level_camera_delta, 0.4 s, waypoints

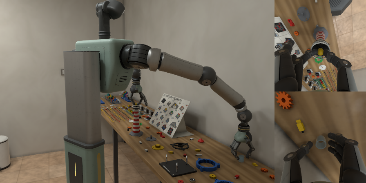R 594 566 1232, 0 100 -1, -100 0 7, 43, tips 0 -30 145, 23 29 146, 0 30 146, -23 29 146. L -9 360 1713, 0 100 0, -100 0 5, 12, tips 0 16 144, 23 -77 145, 0 -13 146, -23 -78 145. Base. Camera 602, 0 15 99, 100 1 0

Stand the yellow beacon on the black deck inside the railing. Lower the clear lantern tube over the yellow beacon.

R499500501500500500501t500499500i500500500m500499500r500500500 L500501500500500500489t500487495i500500500m500518492r500499500 B500500500
